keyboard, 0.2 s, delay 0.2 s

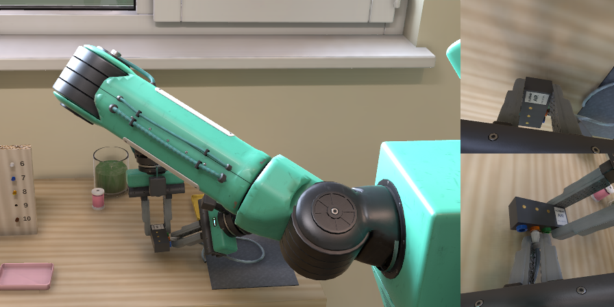R -61 857 1281, -79 55 28, -17 -63 76, 8. L -105 850 1308, 7 96 -27, 97 -1 23, 29. Camera 901, 2 46 89, 100 -5 0

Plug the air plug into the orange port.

R> a1 r1 x8 L> d2 w1 x29
